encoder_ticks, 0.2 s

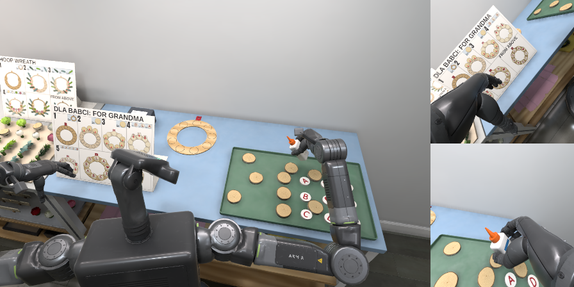R joints 114 110 -63 108 95 -71 38, 412 -538 159, 36 30 -88, 84 -52 16, 38, tips 15 19 124, 21 71 125, 4 72 125, -13 71 122, -28 68 109. L joints 105 96 -42 130 120 -84 6, 339 308 146, 3 -3 -100, -79 61 -4, 96, tips 15 12 123, 21 -106 124, 4 -106 125, -13 -107 122, -28 -104 102. Torso joints 108. Base. Camera -246 -168 880, 70 -7 -71, -11 -99 -1
3347,3299,1333,3281,3125,1245,2485,38,15,19,124,21,71,125,4,72,125,-13,71,122,-28,68,109,3243,3140,1572,3526,3410,1089,2119,96,15,12,123,21,-106,124,4,-106,125,-13,-107,122,-28,-104,102,108,0,0,2048

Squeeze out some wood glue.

3348,3248,1331,3306,3155,1277,2282,23,15,30,123,21,65,124,4,69,125,-12,70,122,-28,68,109,3243,3140,1572,3526,3410,1089,2118,96,15,12,123,21,-106,124,4,-106,125,-13,-107,122,-28,-104,102,108,0,0,2048
